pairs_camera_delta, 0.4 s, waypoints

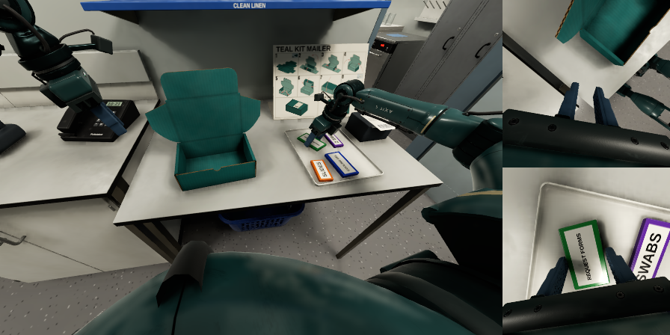R 243 -107 653, -16 51 84, 80 -43 42, 61. L -310 -96 388, 16 58 80, 62 57 -54, 25. Base. Head -17 46. Camera 415, 0 -69 -72

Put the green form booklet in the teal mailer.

R: position x=+0 y=-3 z=-3 rotation rx=+0.1 ry=+0.1 rz=+0.0 grip=-6 | L: position x=+0 y=+0 z=+0 | head pan=+0.1 tilt=-0.1
